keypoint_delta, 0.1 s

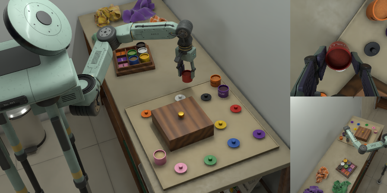R 69 1174 1498, 0 100 0, 82 0 -58, 50. Base. Camera 1290, -8 65 75, 99 12 0

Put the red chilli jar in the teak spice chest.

R464496540506500494491500505
